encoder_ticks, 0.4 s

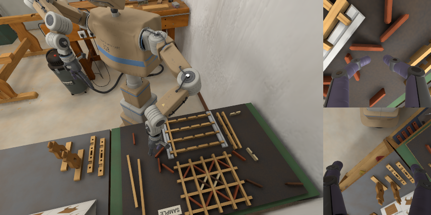R joints 131 -7 -110 89 -65 41 98, 346 -23 338, 0 0 -100, 0 100 0, 126, tips 0 -74 146, 0 74 147. L joints 81 64 -103 90 -63 -9 -66, 384 474 81, 13 3 -99, 99 -1 13, 22, tips 0 19 145, 0 -20 146. Torso joints 580. Base. Camera 609 697 881, -50 -36 -79, -54 84 -4
3544,1974,795,3066,1313,2512,3163,126,0,-74,146,0,74,147,2966,2780,880,3070,1337,1948,1295,22,0,19,145,0,-20,146,580,0,0,2048

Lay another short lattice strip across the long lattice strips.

3544,1974,796,3067,1313,2512,3164,126,0,-74,146,0,74,147,2981,2584,823,2778,1433,2019,846,20,0,20,146,0,-19,147,580,0,0,2048
